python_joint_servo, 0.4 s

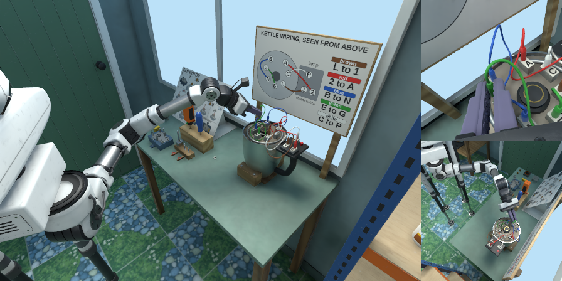R joints -76 89 66 92 104 59 165, 870 280 269, 83 -3 -56, -3 -100 0, 7. Torso joints 559. Base. Camera 503 -428 726, 19 78 -60, 96 -27 -5
arm.servo_j([-1.326, 1.550, 1.151, 1.605, 1.807, 1.036, 2.888])
arm.gripper.move(0.007)
torso.move(0.559)
base.move(0.000, 0.000, 0.000)

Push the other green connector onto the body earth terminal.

arm.servo_j([-1.328, 1.537, 1.164, 1.612, 1.819, 1.025, 2.884])
arm.gripper.move(0.000)
